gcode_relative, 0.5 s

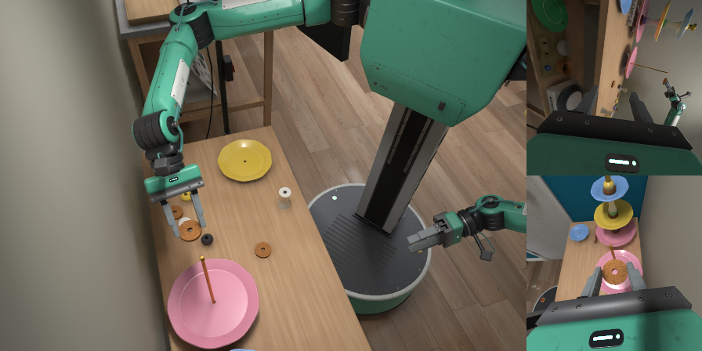R 715 -212 324, 33 62 -71, 89 -46 1, 46. L 327 181 124, 74 -56 -37, 30 -21 93, 60. Base. Camera 956 170 1051, -48 -37 -79, -62 79 1

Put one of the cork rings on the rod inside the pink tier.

T1 G91 G1 X16.3 Y34.5 Z1.2 A0.0 B0.0 C0.0 S36.2
